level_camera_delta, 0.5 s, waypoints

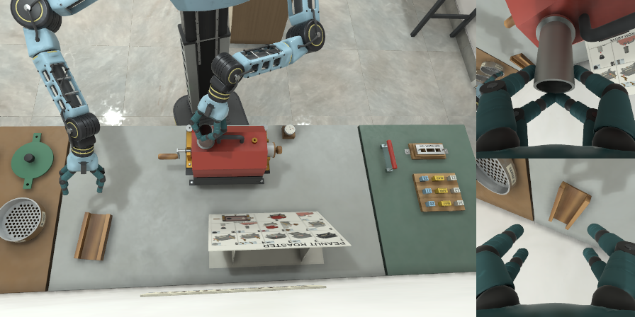R -415 1004 266, -20 80 -57, 91 36 18, 79, tips 18 -48 131, 19 47 131, -19 47 131, -19 -47 131. L -38 881 400, -29 82 -50, 88 3 -47, 38, tips 19 26 131, 19 -29 132, -19 -6 125, -19 6 125. Base. Camera 2026, 7 93 35, 100 -8 0

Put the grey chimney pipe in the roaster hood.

R500500500500500500499t500500499i500500500m500501499r500500500 L500505500500500500485t500477493i501538483m500511494r500489494 B500500500
